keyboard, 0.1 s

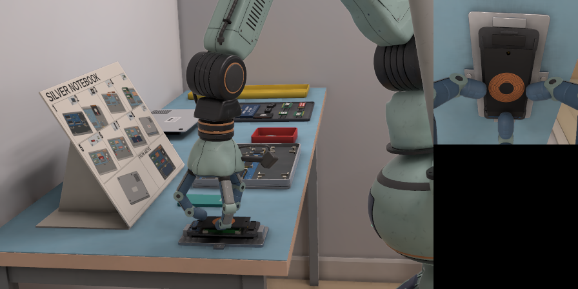R -25 407 1074, -6 100 1, -63 -3 -78, 41, tips 0 -32 133, 26 18 133, -19 11 129. Base. Camera 435, -1 24 97, 100 5 0

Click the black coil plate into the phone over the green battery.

> f2 x16
